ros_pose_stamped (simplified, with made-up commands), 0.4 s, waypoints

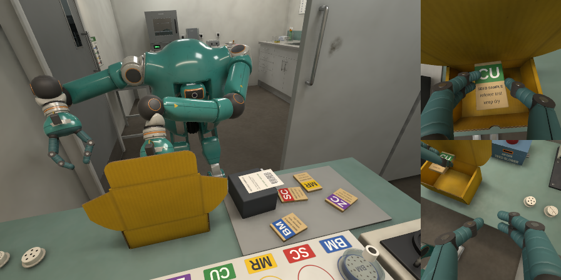R 464 -392 177, 52 23 -82, 42 -91 1, 23, tips 0 -21 145, 12 19 147, -12 19 147. L 599 -156 121, 57 -1 -82, -13 -99 -8, 45, tips 0 33 145, 12 -25 146, -12 -35 147. Base. Camera 1003 -90 504, -85 15 -51, 21 98 -5
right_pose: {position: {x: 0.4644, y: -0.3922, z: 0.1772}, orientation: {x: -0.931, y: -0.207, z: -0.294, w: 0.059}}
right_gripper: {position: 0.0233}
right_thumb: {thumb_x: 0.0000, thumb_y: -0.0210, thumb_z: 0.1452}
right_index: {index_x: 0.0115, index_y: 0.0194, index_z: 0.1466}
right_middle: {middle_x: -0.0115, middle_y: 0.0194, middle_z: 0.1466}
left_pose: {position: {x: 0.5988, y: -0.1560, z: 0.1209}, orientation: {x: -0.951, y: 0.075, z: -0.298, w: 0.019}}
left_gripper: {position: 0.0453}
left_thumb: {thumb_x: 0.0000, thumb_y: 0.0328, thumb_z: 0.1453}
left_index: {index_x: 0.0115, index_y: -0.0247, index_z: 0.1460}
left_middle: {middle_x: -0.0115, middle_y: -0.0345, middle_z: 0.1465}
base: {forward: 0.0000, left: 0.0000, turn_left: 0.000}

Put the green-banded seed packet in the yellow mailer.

right_pose: {position: {x: 0.4643, y: -0.3921, z: 0.1770}, orientation: {x: -0.931, y: -0.206, z: -0.294, w: 0.059}}
right_gripper: {position: 0.0239}
right_thumb: {thumb_x: 0.0000, thumb_y: -0.0213, thumb_z: 0.1453}
right_index: {index_x: 0.0115, index_y: 0.0198, index_z: 0.1467}
right_middle: {middle_x: -0.0115, middle_y: 0.0198, middle_z: 0.1467}
left_pose: {position: {x: 0.6008, y: -0.1555, z: 0.0953}, orientation: {x: -0.951, y: 0.075, z: -0.298, w: 0.018}}
left_gripper: {position: 0.0313}
left_thumb: {thumb_x: 0.0000, thumb_y: 0.0294, thumb_z: 0.1446}
left_index: {index_x: 0.0115, index_y: -0.0257, index_z: 0.1460}
left_middle: {middle_x: -0.0115, middle_y: -0.0303, middle_z: 0.1461}
base: {forward: -0.0003, left: 0.0000, turn_left: 0.000}
